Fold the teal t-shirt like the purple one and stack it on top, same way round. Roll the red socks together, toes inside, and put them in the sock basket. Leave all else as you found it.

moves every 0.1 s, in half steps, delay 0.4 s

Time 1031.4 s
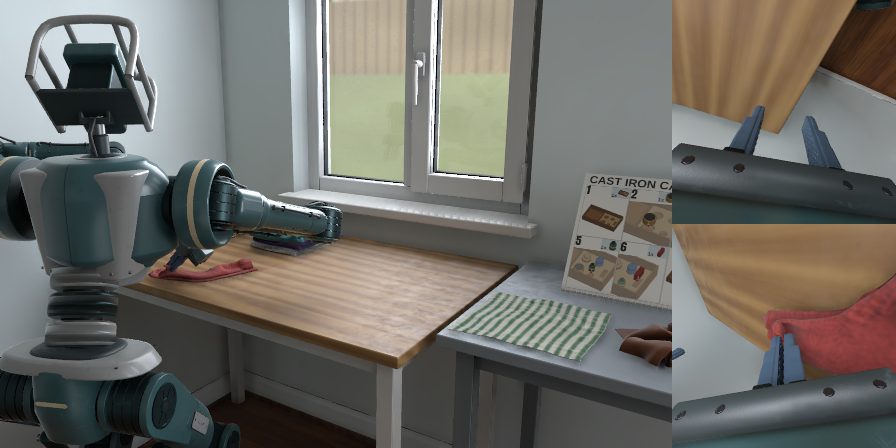C514 R386630640433570526565572475003e492590598 L336608662476596512457500410047e280551627

hold
hold
hold
R498500501498500496510
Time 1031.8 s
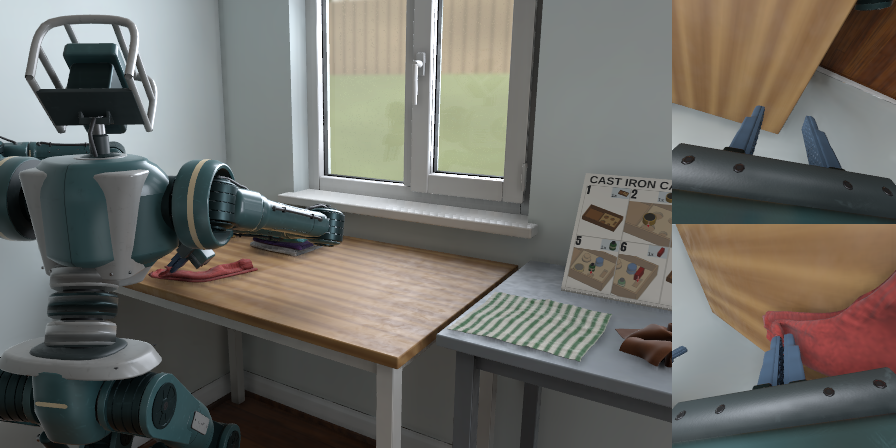C514 R387631640432568527564573475003e493591596 L336608662475596512457500410047e280551627

R498498501497500493509
R500498500496500491500
R502498499495500487500
R504500498492500481500e483476527
R504500498490500476503
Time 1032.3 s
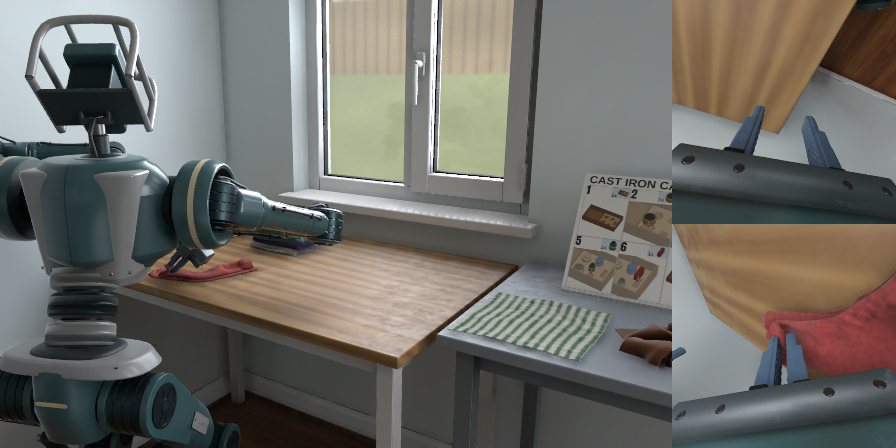C514 R386631640433570526565572475012e493591597 L336608662475596512457500410047e280551627

R506502498489500472500 L500500500
R506502498489500472500
R506502498489500472500
R506500498489500472500
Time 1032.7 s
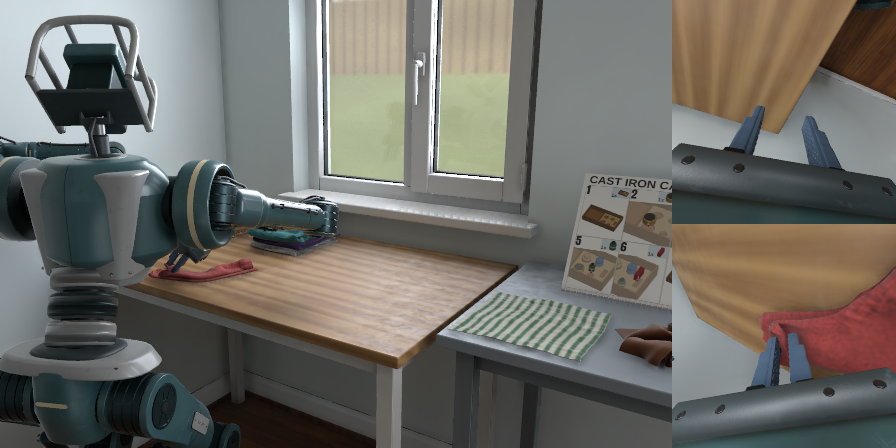C514 R387630640442579523573562472012e490587601 L336608662475596512457500410047e280551627

R509500496489500474500
R511500495490500476504
R513500495493500477500e473472520
R515500494493500477504
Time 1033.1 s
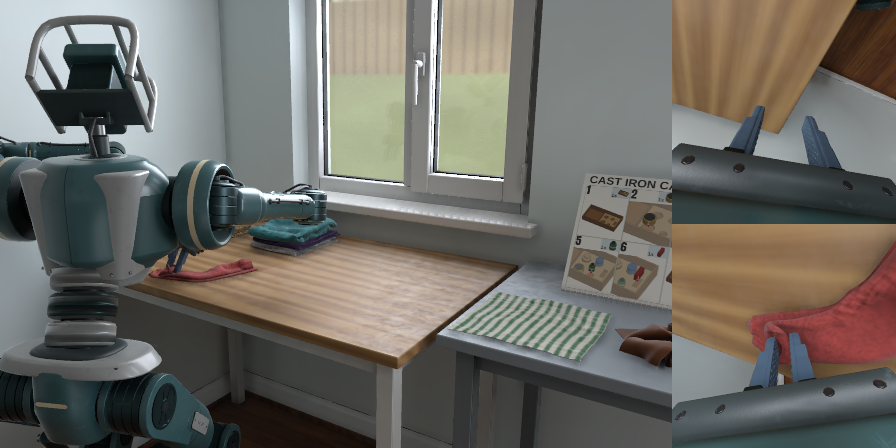C514 R388631639463592514585540466015e481580610 L336608662475596512457500410047e280552627

R515498494491500478500
R513496495492498480505
R507490497493500483500
R502482499495500489505
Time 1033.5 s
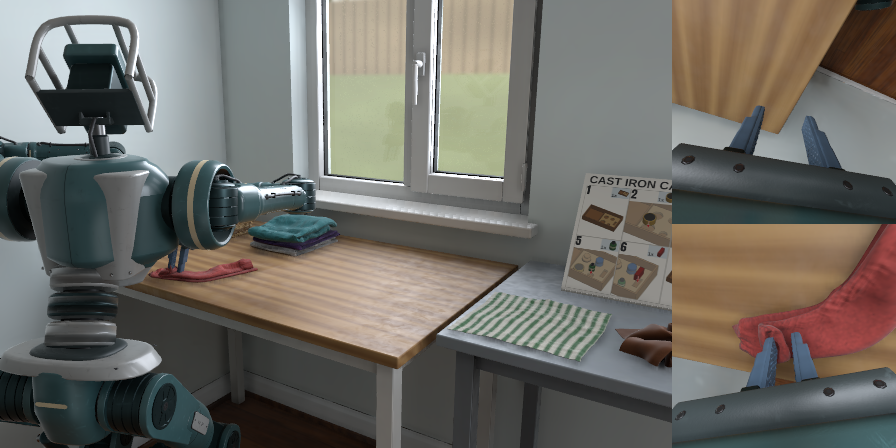C514 R391631638478597509591523465020e476576614 L336608662475596512457500410047e280552627

R496474502497500493500
R494470502497500493505
R492472501496500491500
R491480504496500491504
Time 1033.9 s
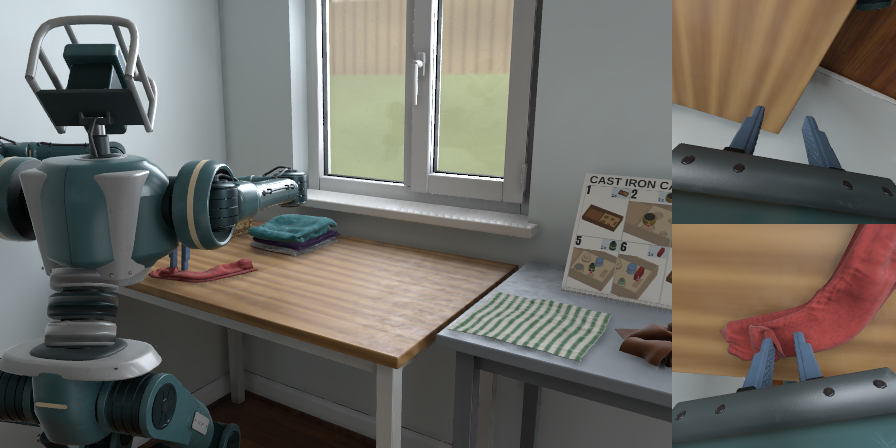C514 R393629637492600503593508464029e471571617 L336608662475596512457500410047e280552627

R487488505498500494500
R481496506498500496504
R473500509
R468502511499500498504
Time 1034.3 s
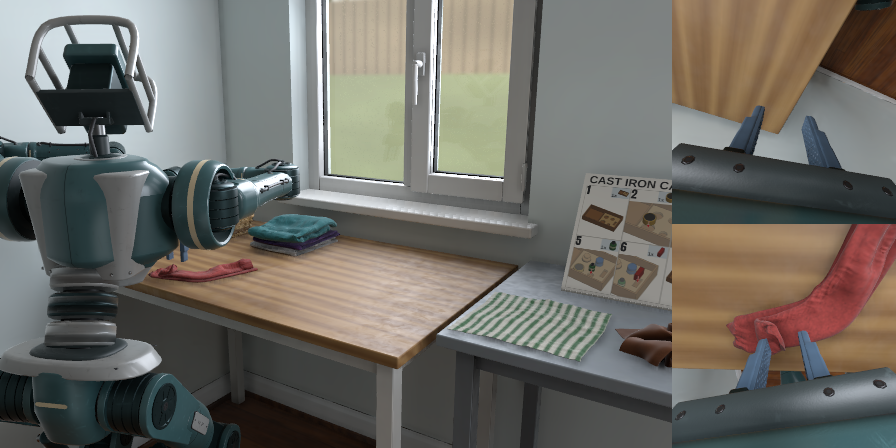C514 R392623638499600500593501464039e465566620 L336608662475596512457500410047e280552627

R464502513498500496500
R461500511
R475500508
R493500503
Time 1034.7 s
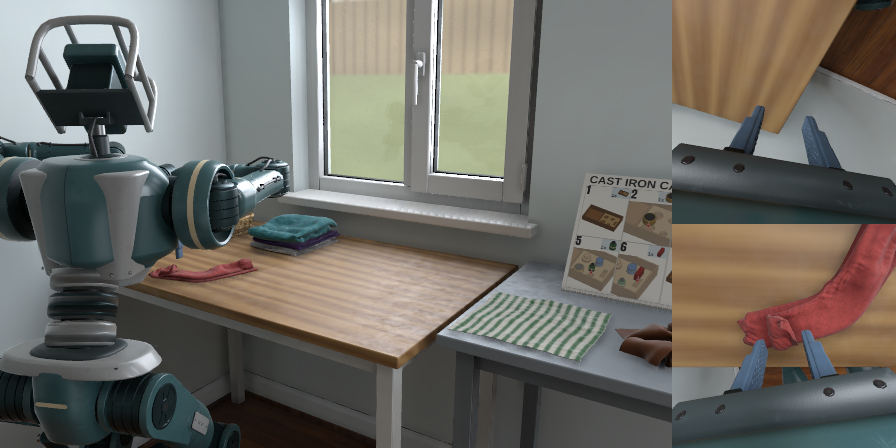C514 R387622639501600499593499464046e460566621 L336608662475596512457500410047e280552627

R500500500
hold
R498500501500500500497
R497504503
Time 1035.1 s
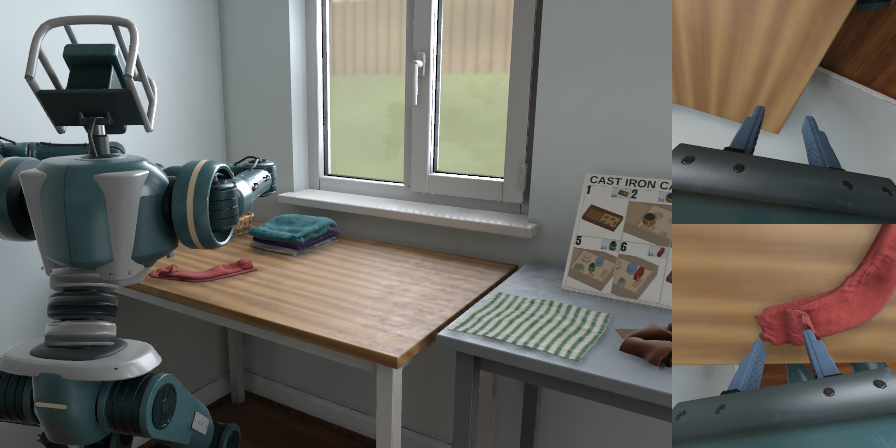C514 R381622641503600498593497464047e452566623 L336608662475596512457500410047e280552627

R494508507503500501494
R490512508
R490514508501500502495
R492518507501500502500
R492520506502500504497
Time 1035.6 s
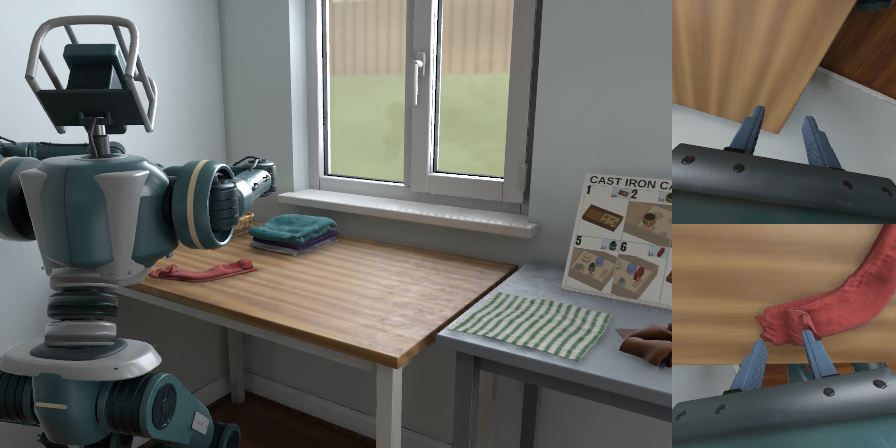C514 R380623642503600498593497464044e451566623 L336608662475596512457500410047e280552627

R495520504
R499520503
R500522500
R500522500
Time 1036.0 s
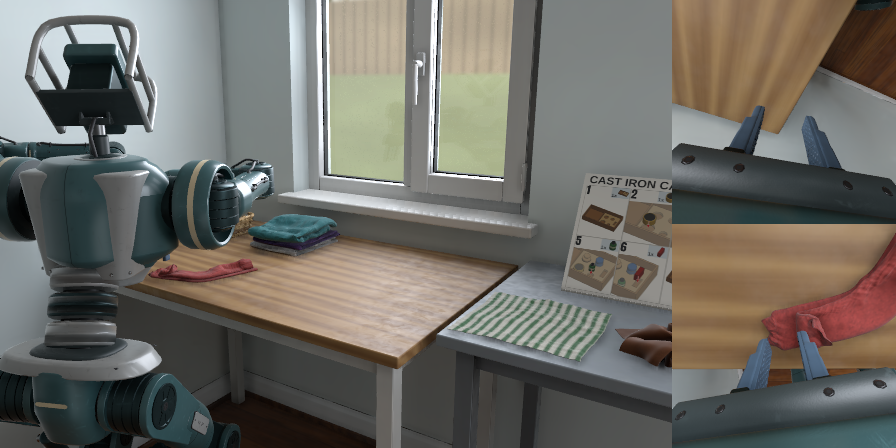C514 R379626643502600500593498464033e450568623 L336608662475596512457500410047e280552627

R500520500
R500516500
hold
R500502500
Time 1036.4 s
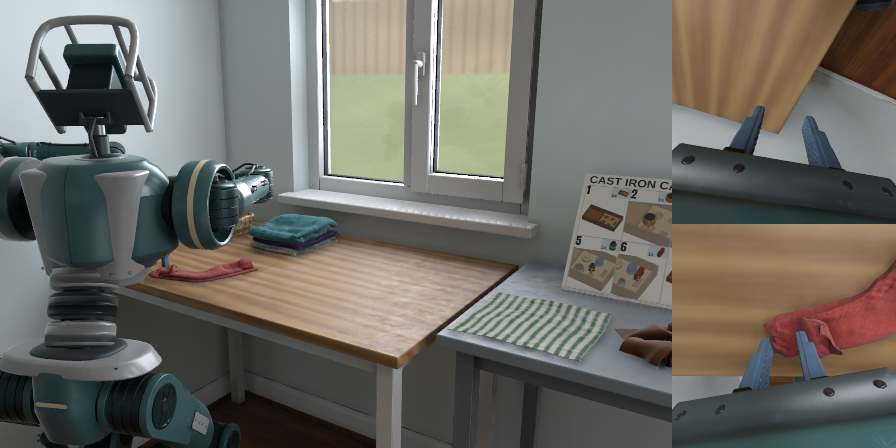C514 R378630644500600500593500464030e450570623 L336608662475596512457500410047e280552627

hold
hold
hold
hold
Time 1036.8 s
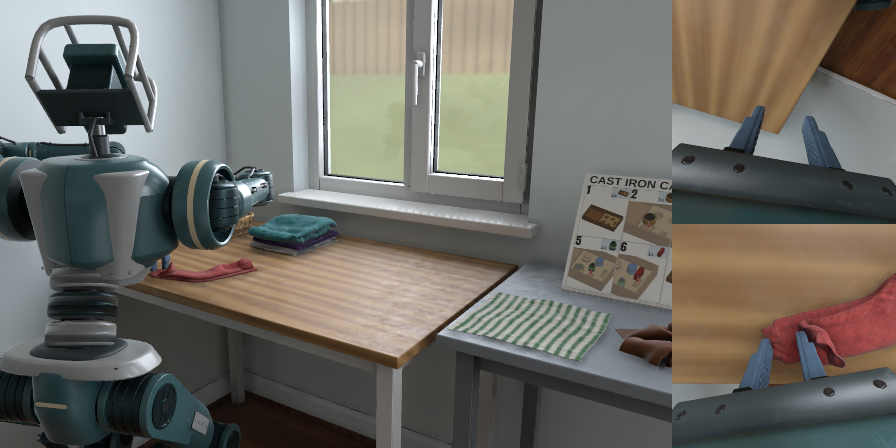C514 R378634644500600500593500464030e450572623 L336608662475596512457500410047e280552627

hold
R500502500
R500504500
R500506500
R500506500
R500506500
hold
R500504500500500500495
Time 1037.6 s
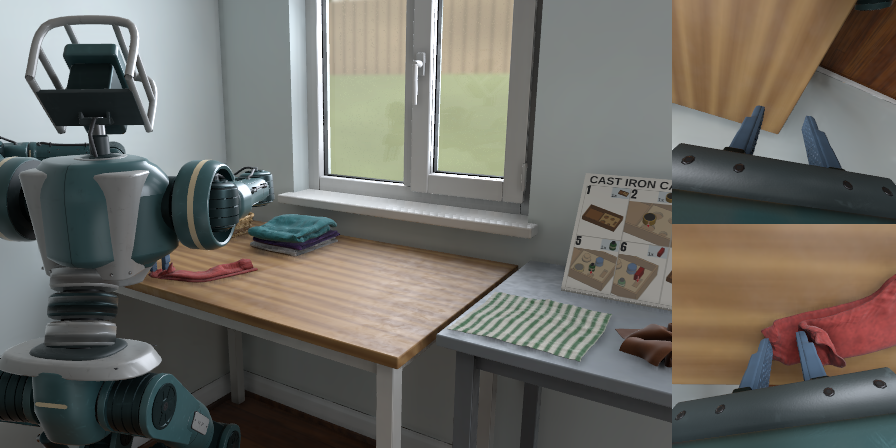C514 R378634644500600500593500464030e450572623 L336608662475596512457500410047e280552627

R502506499
hold
hold
R500504500501500502496
R502504499
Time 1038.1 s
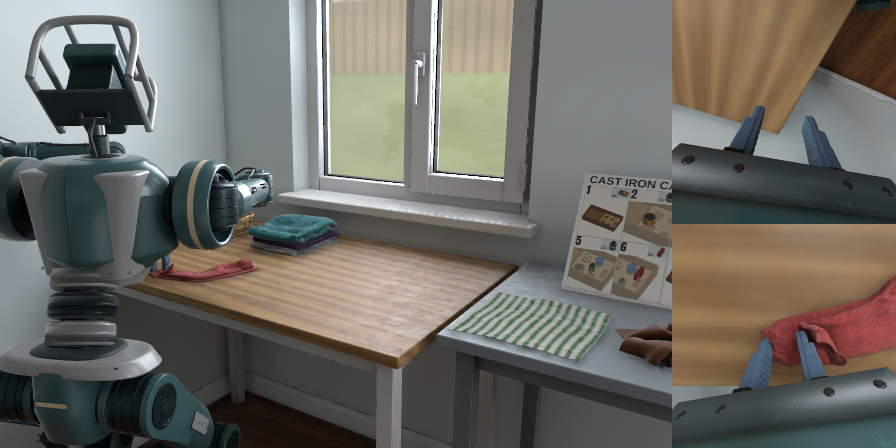C514 R378635644500600500593500464030e449573623 L336608662475596512457500410047e280552627

R502504499500500500495
R502506499
hold
hold
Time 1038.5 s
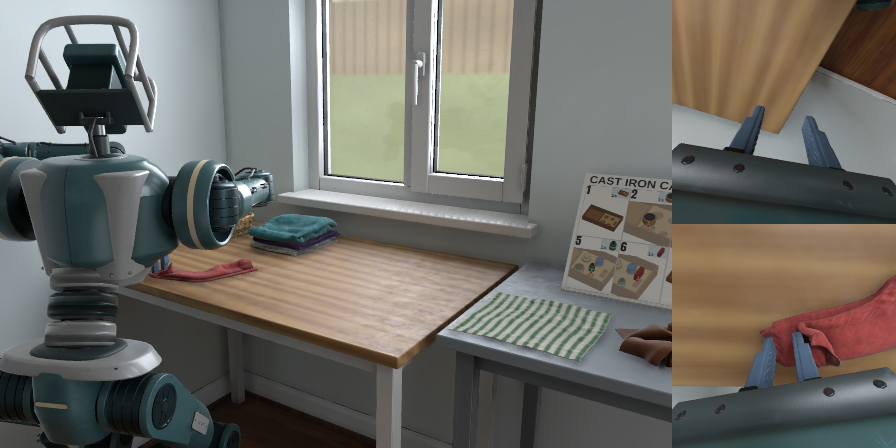C514 R378635644500600500593500464021e450573623 L336608662475596512457500410047e280552627

R502504499500500500495
hold
hold
R500506500
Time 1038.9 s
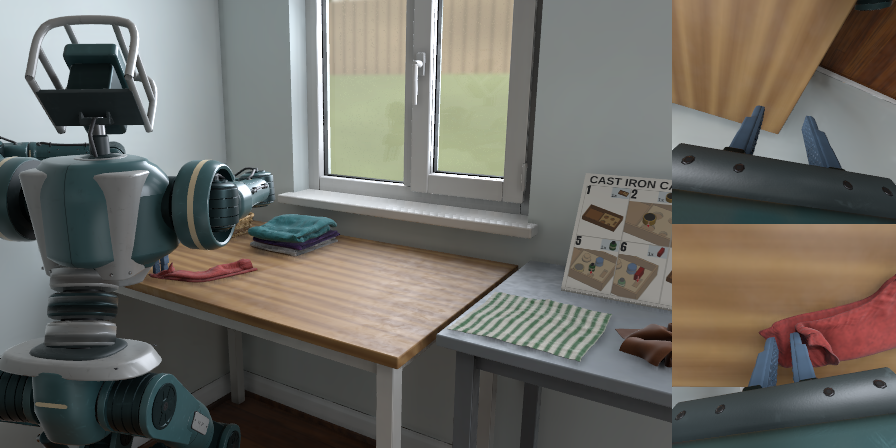C514 R379635644500600500593500464016e450573623 L336608662475596512457500410047e280552627

R502506499501500502497
hold
hold
hold
R502504499500500500495
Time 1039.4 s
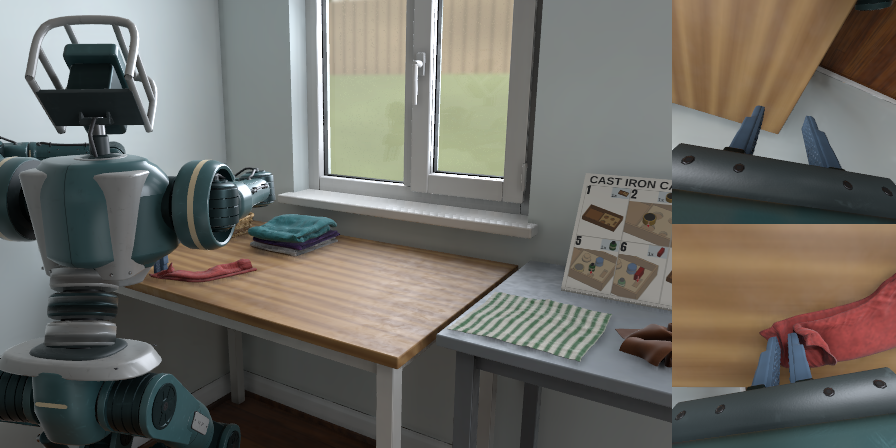C514 R379635644501600500593500464008e450573623 L336608662475596512457500410047e280552627

hold
R502506499
hold
hold
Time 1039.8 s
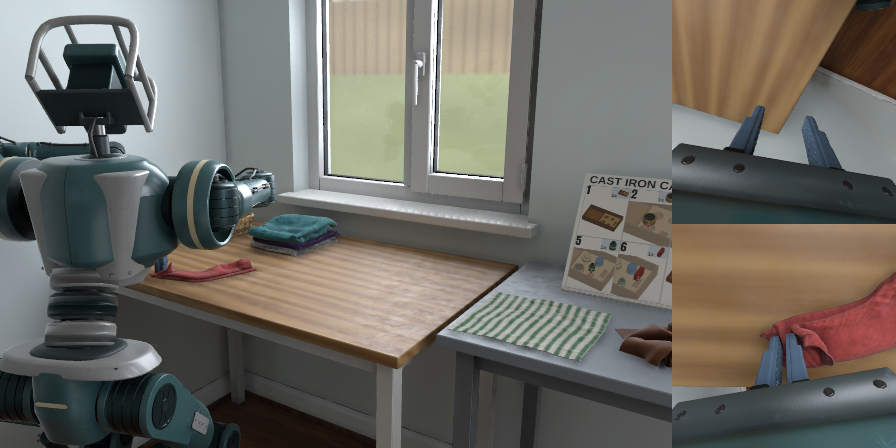C514 R379635644500600500593500464003e451573623 L336608662475596512457500410047e280552627

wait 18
R500498500501500502500
R500492500502500506500
R502488499503498507500
R502484499501498508500
R502484499502500510500
